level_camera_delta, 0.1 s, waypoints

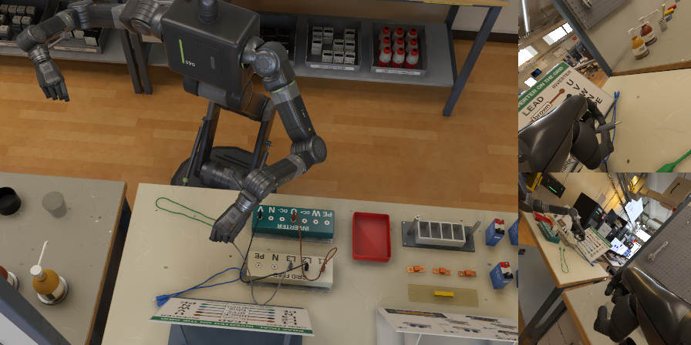R -621 1464 1191, 22 91 -36, 46 -42 -78, 10, tips 18 29 106, 17 65 108, 6 43 74, -10 40 66, -22 39 60. L -102 1585 753, -19 97 -14, 65 23 73, 1, tips 18 -35 105, 19 -57 107, 6 -45 62, -10 -43 55, -22 -42 51. Base. Camera 1716, 1 85 53, 100 -1 0

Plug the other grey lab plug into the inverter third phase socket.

R499500500500500500501t500500500i500500500m500500500r500500499l500500500 L531471508484511493499t501488493i503512493m500500500r500500500l501500501 B500500499
